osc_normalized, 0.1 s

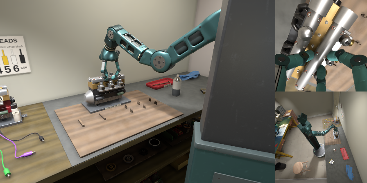R 245 555 174, -3 3 -100, -61 -79 0, 28, tips 0 -24 152, 18 11 151, -18 11 151. Base. Camera -552 167 443, 89 25 -37, 28 -96 2

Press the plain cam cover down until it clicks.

[0.000, 0.000, 0.004, 0.000, 0.000, 0.000, 0.83, 0.000, 0.000, 0.000, 0.000, 0.000, 0.000, 0.000, 0.000, 0.000, 0.000, 0.000, 0.000]
